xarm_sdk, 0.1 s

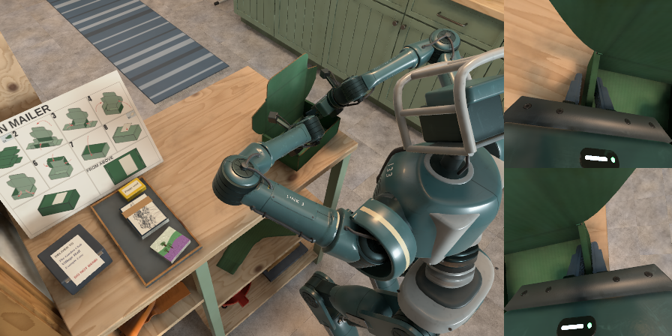R 501 -113 885, 60 7 -79, 12 -99 0, 14. L 473 96 885, 60 5 -80, 10 -100 1, 23. Base. Camera -89 662 1761, 48 -41 -77, -67 -75 -2
right.set_servo_cartesian([500.9, -112.7, 884.7, -179.9, -37.4, 6.7])
right.set_gripper_position(108)
left.set_servo_cartesian([472.8, 96.3, 884.5, 179.1, -37.3, 6.1])
left.set_gripper_position(181)
base.move(0.0, 0.0, 0.0)

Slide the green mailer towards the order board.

right.set_servo_cartesian([496.3, -114.3, 884.2, -179.8, -37.5, 6.6])
right.set_gripper_position(45)
left.set_servo_cartesian([467.9, 96.1, 892.1, 179.2, -35.5, 6.0])
base.move(0.0, -0.1, 0.0)
